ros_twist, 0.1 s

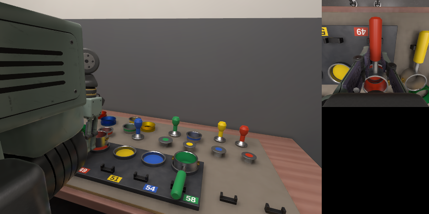R 466 126 71, -10 0 -100, -1 100 0, 23. Base. Camera 78 -225 336, 92 27 -27, 30 -95 6

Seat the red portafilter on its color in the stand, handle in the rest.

twist: {linear: {x: -0.001, y: -0.006, z: -0.028}, angular: {x: 0.00, y: 0.00, z: 0.00}}
gripper: {position: 0.014}
cmd_vel: {linear: {x: 0.000, y: 0.000}, angular: {z: 0.00}}
